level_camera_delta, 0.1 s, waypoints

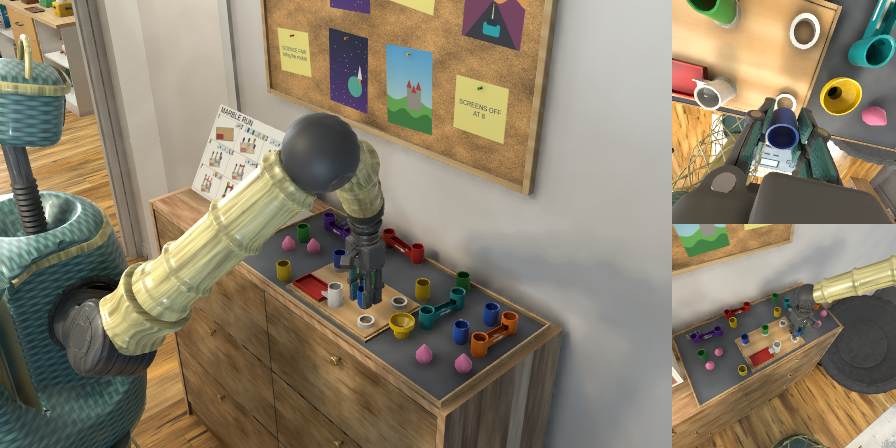R 44 922 1295, 0 100 0, 61 0 -79, 33. Base. Camera 1026, -1 49 87, 100 3 0

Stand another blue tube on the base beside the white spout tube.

R500520500500500500467 B500500500
